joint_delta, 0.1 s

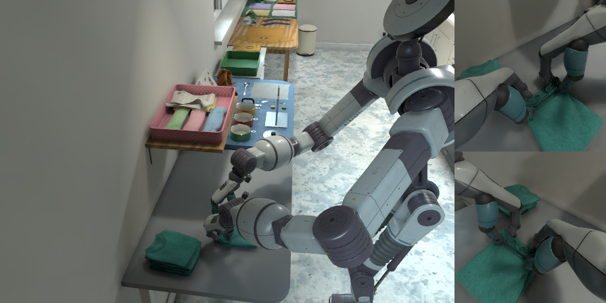R joints 44 12 -49 90 27 -71 40, 640 133 778, -25 23 -94, 95 26 -19, 5, tips 22 47 152, 30 72 154, 6 72 154. L joints 74 56 -92 96 65 -35 41, 641 228 776, -25 -23 -94, -95 24 19, 4, tips 22 -45 153, 29 -70 155, 6 -70 154. Torso joints 536. Base. Camera 456 1285 1892, 13 -82 -56, -99 -15 -1

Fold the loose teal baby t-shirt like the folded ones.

R493505497510482523503508t500495501i500503500m500504501 L490505506507467522515502t500501501i501498500m499499501 B500500500
